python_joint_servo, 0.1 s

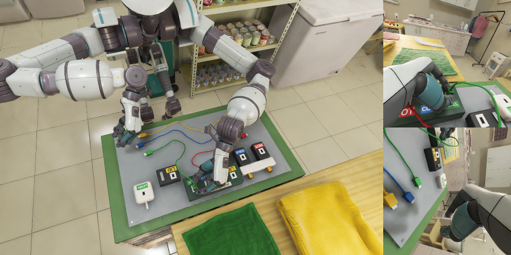R joints 146 54 -101 137 51 -112 51, 622 -280 117, 7 -73 -68, 100 10 0, 14, tips 21 34 153, 23 82 155, 9 54 93. L joints 111 36 -71 94 64 -46 73, 892 -45 60, 2 -69 -73, -100 2 -5, 5, tips 26 -42 152, 27 -78 155, 9 -56 79. Torso joints 287. Base. Camera 1080 -190 840, -48 24 -85, 37 93 5
right.servo_j([2.549, 0.935, -1.765, 2.390, 0.883, -1.953, 0.889])
right.gripper.move(0.014)
right.move_thumb(0.021, 0.034, 0.153)
right.move_index(0.023, 0.082, 0.155)
right.move_middle(0.009, 0.054, 0.093)
left.servo_j([1.943, 0.621, -1.237, 1.642, 1.110, -0.809, 1.277])
left.gripper.move(0.005)
left.move_thumb(0.026, -0.042, 0.152)
left.move_index(0.027, -0.078, 0.155)
left.move_middle(0.009, -0.056, 0.079)
torso.move(0.287)
base.move(0.000, 0.000, 0.000)

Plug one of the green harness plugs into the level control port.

right.servo_j([2.543, 0.890, -1.774, 2.381, 0.892, -1.965, 0.928])
right.move_thumb(0.021, 0.033, 0.153)
right.move_middle(0.009, 0.054, 0.092)
left.servo_j([1.948, 0.621, -1.236, 1.640, 1.117, -0.812, 1.273])
left.move_thumb(0.027, -0.042, 0.152)
left.move_index(0.027, -0.079, 0.155)
